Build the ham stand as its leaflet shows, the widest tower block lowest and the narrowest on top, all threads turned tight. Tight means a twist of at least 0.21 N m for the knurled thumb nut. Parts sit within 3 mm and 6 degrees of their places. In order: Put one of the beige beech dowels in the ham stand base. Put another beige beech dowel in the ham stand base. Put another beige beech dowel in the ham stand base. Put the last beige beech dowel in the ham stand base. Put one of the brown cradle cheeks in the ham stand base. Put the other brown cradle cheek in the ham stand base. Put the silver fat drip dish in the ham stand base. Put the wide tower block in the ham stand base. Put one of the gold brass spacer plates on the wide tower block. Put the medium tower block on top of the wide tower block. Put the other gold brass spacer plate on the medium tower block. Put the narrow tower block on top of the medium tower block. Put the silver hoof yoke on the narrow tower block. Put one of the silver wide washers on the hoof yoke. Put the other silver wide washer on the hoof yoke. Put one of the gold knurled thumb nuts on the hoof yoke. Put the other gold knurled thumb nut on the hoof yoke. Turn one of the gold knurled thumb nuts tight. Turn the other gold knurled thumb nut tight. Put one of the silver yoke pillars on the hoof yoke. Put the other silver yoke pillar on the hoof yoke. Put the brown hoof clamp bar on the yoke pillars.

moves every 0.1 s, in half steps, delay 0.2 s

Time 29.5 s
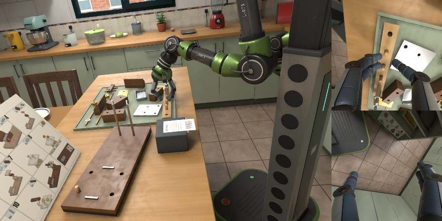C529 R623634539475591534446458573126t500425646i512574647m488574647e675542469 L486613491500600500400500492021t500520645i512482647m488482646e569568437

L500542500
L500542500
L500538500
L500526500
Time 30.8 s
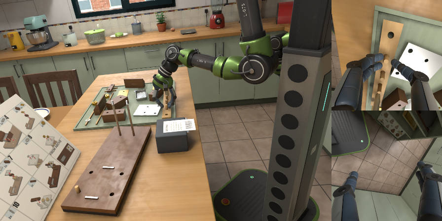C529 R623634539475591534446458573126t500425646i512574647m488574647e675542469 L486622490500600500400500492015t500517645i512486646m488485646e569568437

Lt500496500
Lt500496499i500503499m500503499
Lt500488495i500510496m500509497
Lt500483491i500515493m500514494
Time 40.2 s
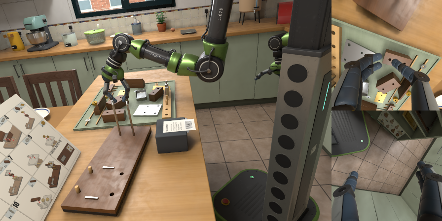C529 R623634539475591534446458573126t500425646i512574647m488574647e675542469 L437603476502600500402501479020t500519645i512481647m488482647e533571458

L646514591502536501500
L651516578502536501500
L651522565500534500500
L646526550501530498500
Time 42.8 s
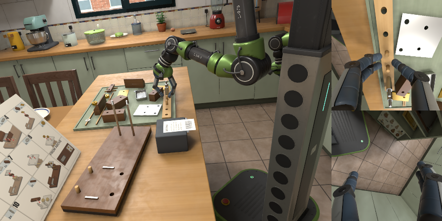C529 R623634539475591534446458573126t500425646i512574647m488574647e675542469 L487615503500600500402500519020t500519645i512481647m488482647e564569438

L500528500499500502500
hold
hold
hold
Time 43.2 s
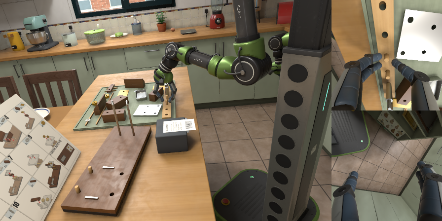C529 R623634539475591534446458573126t500425646i512574647m488574647e675542469 L486621503500600500402500518020t500519645i512481647m488482647e564569438

hold
Lt500497500i500504500m500504500
Lt500496500i500505500m500505500
L500500500t500496500i500505500m500505500
Lt500496500i500505500m500505500
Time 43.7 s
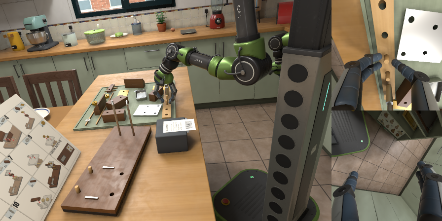C529 R623634539475591534446458573126t500425646i512574647m488574647e675542469 L486622503500600500402500519019t500519645i512482647m488482647e564569438

Lt500496500i500504500
Lt500495498i500504498m500504498
Lt500498500i500502500m500501500
Lt500497499i500503499m500503499
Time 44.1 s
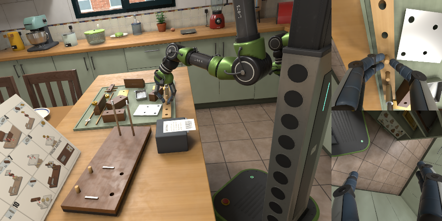C529 R623634539475591534446458573126t500425646i512574647m488574647e675542469 L486622503500600500402500519008t500514645i512488647m488488647e564569438

Lt500493497i500507497m500506498
Lt500487494i500512495m500510496
Lt500490496i500511496m500507497
Lt500492497
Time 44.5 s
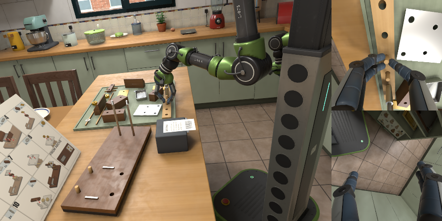C529 R623634539475591534446458573126t500425646i512574647m488574647e675542469 L486622503500600500402500519005t500512645i512488647m488491646e564569438

Lt500495498i500509497
Lt500499500i500506498m500497502
Lt500502501i500504499m500495503
Lt500502501
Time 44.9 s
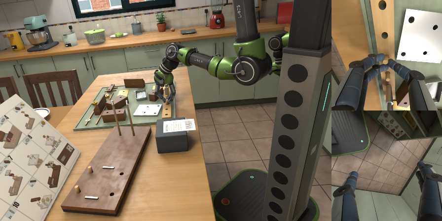C529 R623634539475591534446458573126t500425646i512574647m488574647e675542469 L486622503500600500402500519000t500509644i512488647m488498643e564569438

Lm500496501
L500498500t500499500i500504499m500499501
L500480500
L499456497t500498499
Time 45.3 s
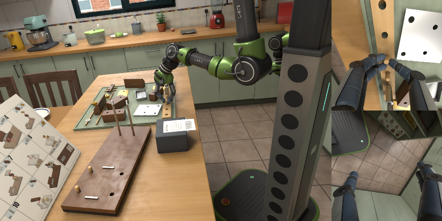C529 R623634539475591534446458573126t500425646i512574647m488574647e675542469 L486622503500600500402500519003t500512645i512489647m488494646e564569438

L499422486500496500500
L495396466501490498500
L492386430501480498500t500498500
L487390396499472497500t500499500m500499500
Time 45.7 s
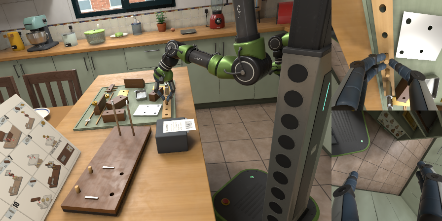C529 R623634539475591534446458573126t500425646i512574647m488574647e675542469 L486617502499600500402500518004t500512645i512489647m488493646e564569438

L484408365499464497500i500503499
L481426347498458499500
L477444334498454499500t500499500i500502499
L475458330498454499500
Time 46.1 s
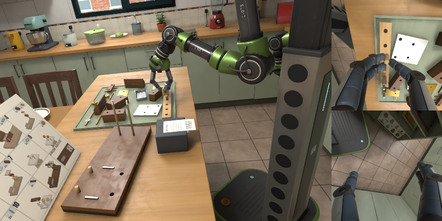C529 R623634539475591534446458573126t500425646i512574647m488574647e675542469 L484601490500600500400500506004t500512645i512489647m488492646e568569439

L470470326498452499500m500499500
L466478326498452499500t500499500
L462484324497452501500
L458490324497452501500
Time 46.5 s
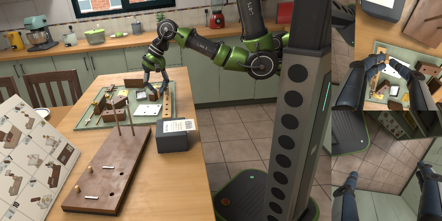C529 R623634539475591534446458573126t500425646i512574647m488574647e675542469 L480593465501600501402501483005t500513646i512489647m488492646e575568447

L456496323497452501500
L453500323497452501500
L451504324497452501500
L450508326497452501500i500501500
